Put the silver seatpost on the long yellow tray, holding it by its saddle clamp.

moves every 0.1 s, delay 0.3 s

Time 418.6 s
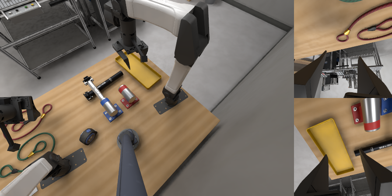C564 R489621351500600499416500446075 L370634293479577560402485486075

hold
R491501500500494502500
R477501500499484505460
R458503500498470509460
R442504498498457513460
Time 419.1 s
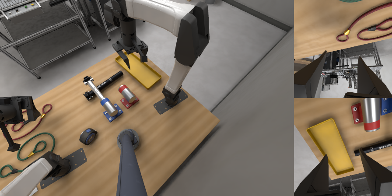C564 R489621351500600499416500446075 L370634293479577560402485486075

R430506496499447516500
R423508493500441518500
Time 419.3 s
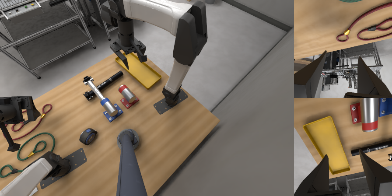C564 R485621351497600498422497437062 L370634293480577560402485486075

R419511493501438520500
R418514493502437521500
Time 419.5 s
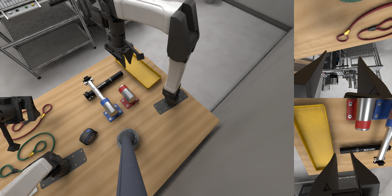C564 R475622351491599495442491419033 L370634293479577560402485486075

R421516493504439521500
R426517493505444521500
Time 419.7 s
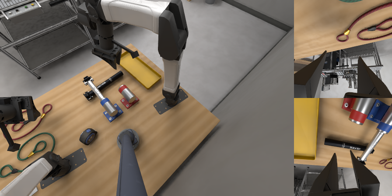C564 R462623350482598490474486404033 L370634293479577560402485486075

R439515493504454518500
R455512495503466514500
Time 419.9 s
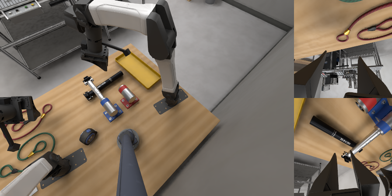C564 R448626349475595484512486402033 L370634293479577560402485486075

R472508497502479509500
R485505499501489505500
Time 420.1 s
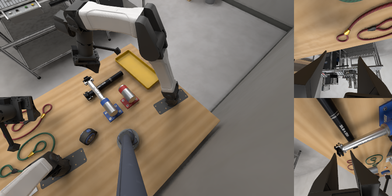C564 R436628348470593478545493411033 L370634293479577560402485486075

hold
hold
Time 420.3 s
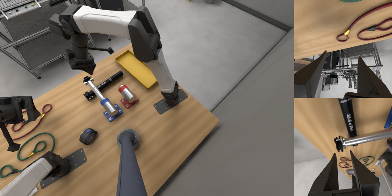C564 R429630347468591473561498421033 L370634293479577560402485486075

R496502498
R492508498498501499500
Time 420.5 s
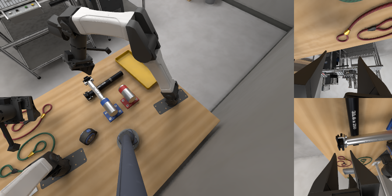C564 R427631347467590472565500424033 L370634293479577560402485486075

R488515498497502498500
R487521497497503497500
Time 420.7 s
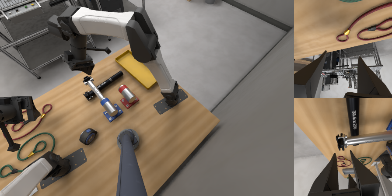C564 R427631347467590472565500424033 L370634293479577560402485486075

R489524496498502497500
R492521495
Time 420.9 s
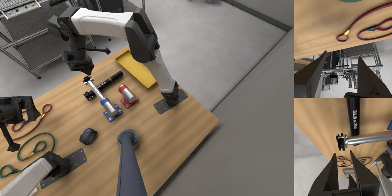C564 R426632347468590471565499424033 L370634293479577560402485486075

R493517496
hold
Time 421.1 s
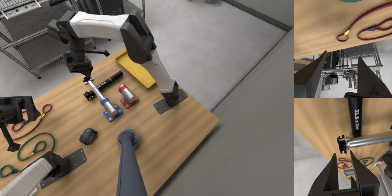C564 R424636347469590470563496423033 L370634293479577560402485486075

R498508498
hold
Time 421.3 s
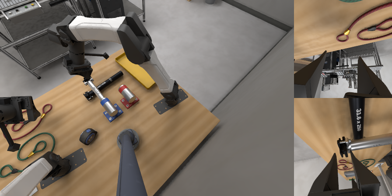C564 R423639346469590470563496422033 L370634293479577560402485486075

R500505498499500499467
hold
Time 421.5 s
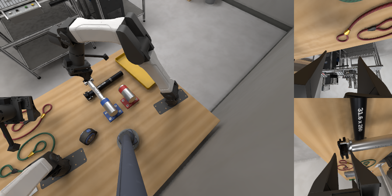C564 R422640346469590470563496422033 L370634293479577560402485486075

hold
R499505499
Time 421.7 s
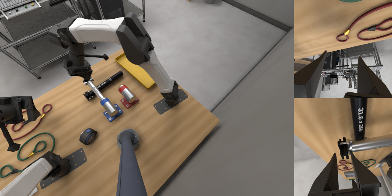C564 R422640346469590470563496422033 L370634293479577560402485486075

hold
hold
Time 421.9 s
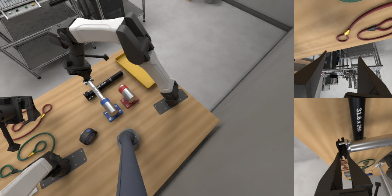C564 R422640345469590469563495422017 L370634293479577560402485486075

R492502507503500503500
R486498515506501506500
R479494521509501510500
R472490528511501513500
R463487537512500518500
R456484545512500522500
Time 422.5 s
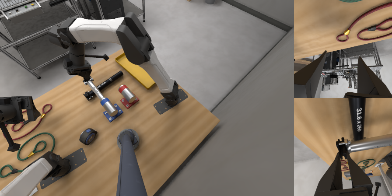C564 R422640346469590470563496422017 L370634293479577560402485486075

R455483547511499524500
R456482547509499525500
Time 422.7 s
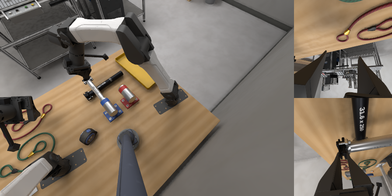C564 R421640348467590472562498422017 L370634293479577560402485486075

R459481545509498524500
R460481545509498523500
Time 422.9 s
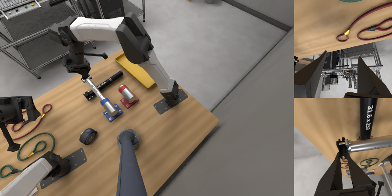C564 R419640351463589472562501421017 L370634293479577560402485486075

R461480546509498523500
R462480547508498523500
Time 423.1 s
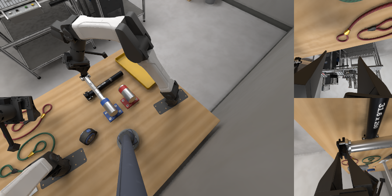C564 R416640354458586469561501421017 L370634293479577560402485486075

R465479544507497523500
R467479541506497522500
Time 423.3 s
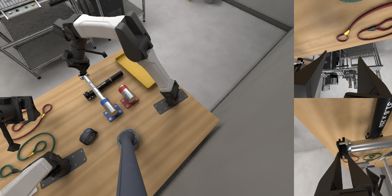C564 R414640356455583466561501421017 L370634293479577560402485486075

R471478537504498521500
R475479533502498519500
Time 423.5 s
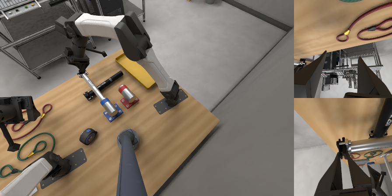C564 R412640358452579463562500421017 L370634293479577560402485486075

R479482529500499516500
R485486517496499511500
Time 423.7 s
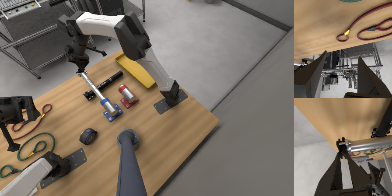C564 R411640360449575459563500422017 L370634293479577560402485486075

R490489505495498507500
hold
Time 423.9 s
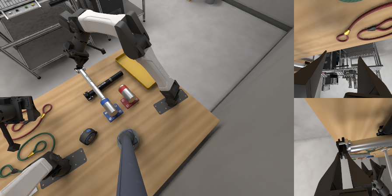C564 R408638365444572459563504422017 L370634293479577560402485486075

hold
hold
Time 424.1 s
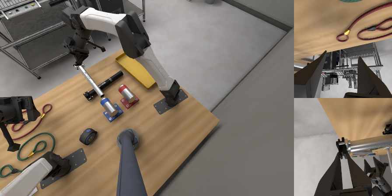C564 R407637369441569458562505422017 L370634293479577560402485486075

R505485503498500502500
R514481510500500501500
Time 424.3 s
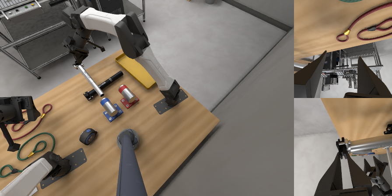C564 R406637369441568457563505422017 L370634293479577560402485486075

R526481519501500499500
R537481527502500498500
R546481533503500496500
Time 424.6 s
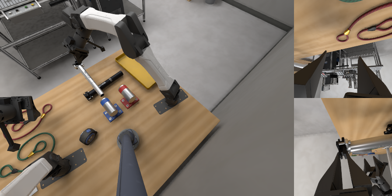C564 R407637369441568457563506422017 L370634293479577560402485486075

R551482536504500495500
R555484534505500494500
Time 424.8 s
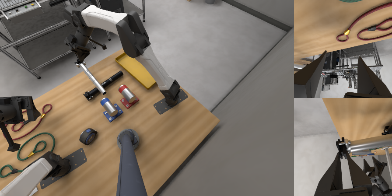C564 R410636373442570458563506423017 L370634293479577560402485486075

R558487530505500493500
R559493526504500493500
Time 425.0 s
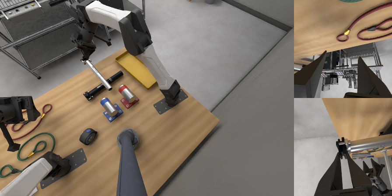C564 R418636379445573459563505423017 L370634293479577560402485486075

R560499521504500493500
R562505515503500493500
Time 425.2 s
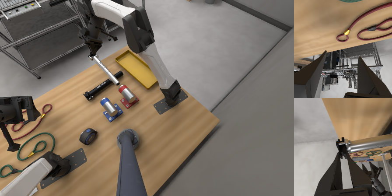C564 R427635386449577462564504423017 L370634293480577560402485486075

R562507509502501493500
R560507504502501494500
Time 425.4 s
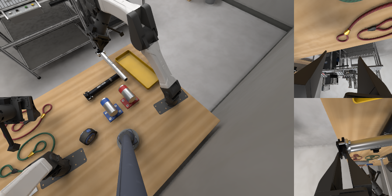C564 R437635391453581465564505424017 L370634293479577560402485486075

R555506502502501494500
R544503500501500495500
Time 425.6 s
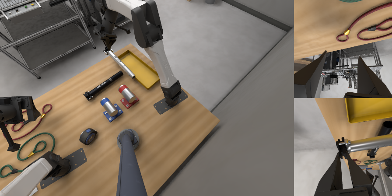C564 R447637395457584468565505424017 L370634293479577560402485486075

R532500499
R519498498
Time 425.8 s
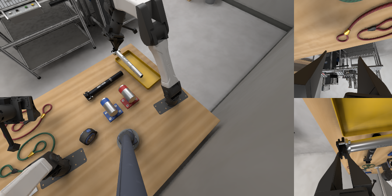C564 R457639397460587470565503424017 L370634293479577560402485486075

R510496496499501500500
hold
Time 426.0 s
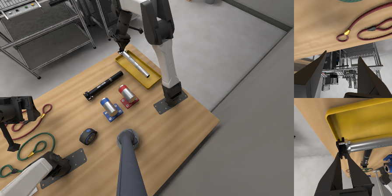C564 R465641398463588471565502424017 L370634293479577560402485486075

hold
R500506493498500498500
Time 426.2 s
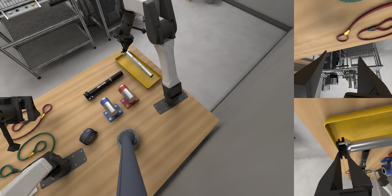C564 R469642399464589471566502425017 L370634293479577560402485486075

R497518489497498497500
R497524489497498497500
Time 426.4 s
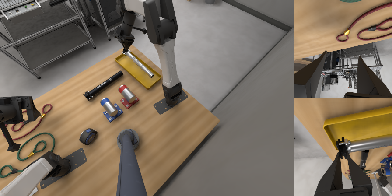C564 R470642398464589471566502425017 L370634293479577560402485486075

R497524490
R499520493
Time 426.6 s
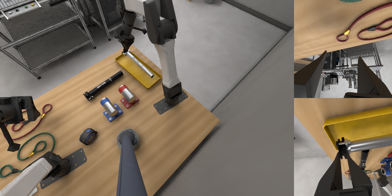C564 R469643398465589471566502425017 L370634293479577560402485486075

R500517496499500499500
R500512498
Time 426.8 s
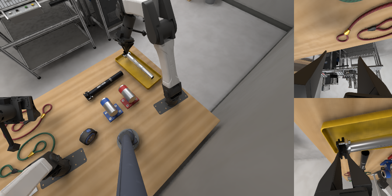C564 R469647397467589470567500426017 L370634293480577560402485486075

R500512499
hold
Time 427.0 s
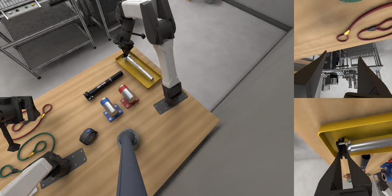C564 R468651396467589469568499427017 L370634293479577560402485486075

hold
R500505500500500499518
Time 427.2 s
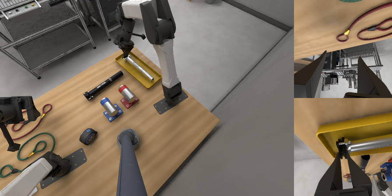C564 R468651396467589469568500427017 L370634293479577560402485486075

R501499501500500500500
hold
R500498501
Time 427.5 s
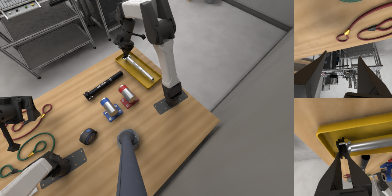C564 R468651396467589469568500426017 L370634293479577560402485486075

R502492505
R505482508501500501540
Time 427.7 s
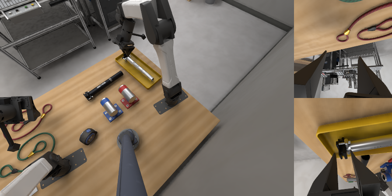C564 R469651396467589469568499426035 L370634293479577560402485486075

R509469511503500502500
R512459511504500503500
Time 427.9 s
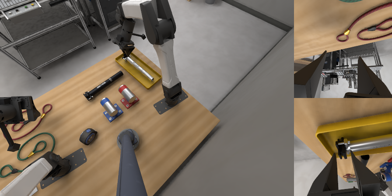C564 R469651396467589469568499426035 L370634293479577560402485486075

R514454507506500505500
R515453503508500507500
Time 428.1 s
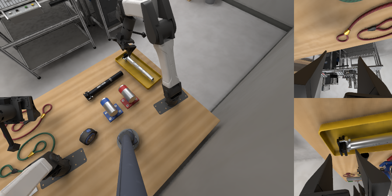C564 R470647398467589469568500426067 L370634293479577560402485486075

R512458500508500508500
R508465501508500507500
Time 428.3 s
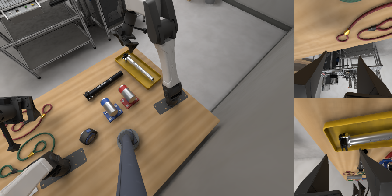C564 R472641399465589471568502426075 L370634293479577560402485486075

R505478500
hold
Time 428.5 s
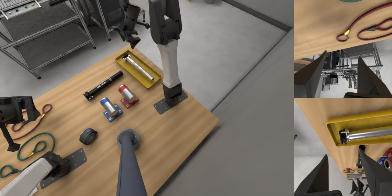C564 R475633400462589475567508427075 L370634293479577560402485486075

hold
hold
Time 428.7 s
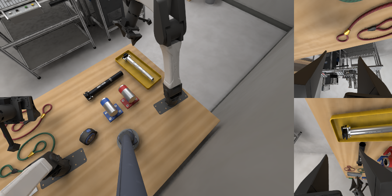C564 R476628400459589480567515427075 L370634293479577560402485486075

hold
hold
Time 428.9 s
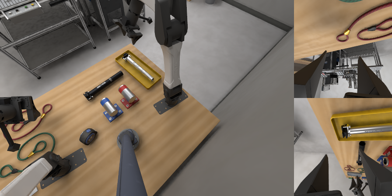C564 R476627400458589480567515427075 L370634293479577560402485486075

hold
hold
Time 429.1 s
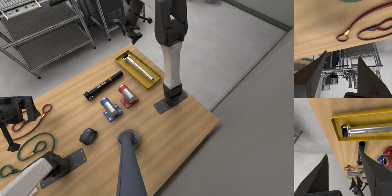C564 R476627400458589480567515427075 L370634293479577560402485486075

hold
hold
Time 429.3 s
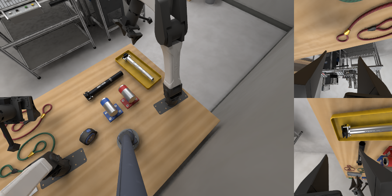C564 R476627400458589480567515427075 L370634293479577560402485486075

hold
hold
